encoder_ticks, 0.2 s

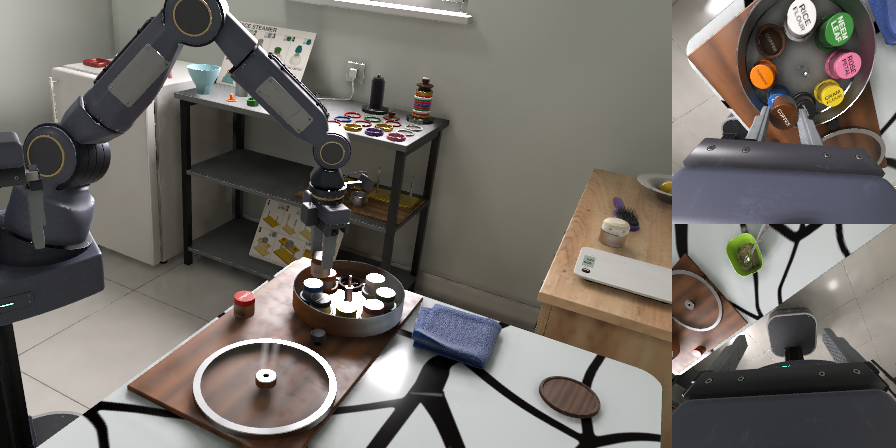R joints -27 39 21 73 -27 86 51, 444 44 328, 0 0 -100, 0 -100 0, 110. L joints 43 25 -21 90 -1 49 -155, 285 603 117, 0 0 -100, 100 -9 0, 39. Torso joints 494. Base. Camera 1133 45 655, -75 52 -42, 53 84 9
1736,2489,2286,2884,1742,3022,2634,110,2539,2338,1811,3067,2036,2605,282,39,494,0,0,2048

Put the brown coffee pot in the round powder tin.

1736,2489,2286,2884,1742,3023,2634,110,2629,2402,1831,2931,2072,2664,205,34,494,0,0,2048
